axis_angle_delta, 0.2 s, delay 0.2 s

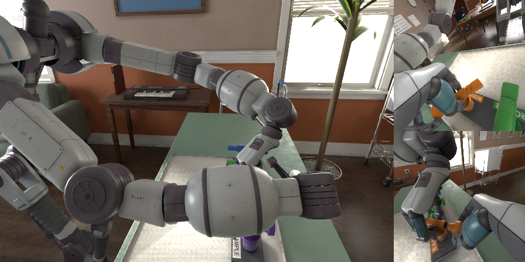R 834 -138 110, -47 39 -79, 65 76 -1, 20, tips 21 30 153, 23 86 155, 9 56 79. L 769 -83 107, -1 -1 -100, 66 75 -2, 20, tips 21 -38 153, 29 -78 154, 6 -77 154. Base. Camera 702 -713 592, -14 89 -43, 99 14 -3

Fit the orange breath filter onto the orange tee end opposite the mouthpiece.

right position: -0.3 0.3 0.0; rotation: 0.61 -0.53 -0.59 0.2; gripper: 0.5; thumb: 0.1 1.6 -0.3; index: 0.2 -1.6 -0.3; middle: 0.0 -0.1 0.1
left position: 0.0 0.0 -0.2; rotation: -0.46 0.77 0.43 0.2; gripper: 0.4; thumb: 0.0 -1.5 -0.4; index: 0.0 1.0 -0.3; middle: 0.1 0.6 -0.3
base: 0.0 0.0 0.0
